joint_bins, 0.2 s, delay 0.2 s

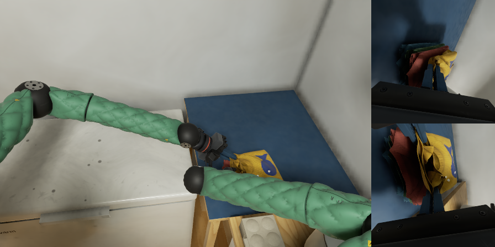R joints 96 34 -125 115 -143 96 -129, 770 -218 92, 61 -55 -57, 34 -46 82, 4. L joints 80 25 -102 92 -111 19 110, 861 -149 92, 36 -74 -57, 34 -46 82, 5. Torso joints 749. Camera 207 -266 945, 62 30 -73, 46 -89 3

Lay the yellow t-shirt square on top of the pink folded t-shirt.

127 125 126 127 125 132 130 0 122 130 133 129 120 125 129 0 128
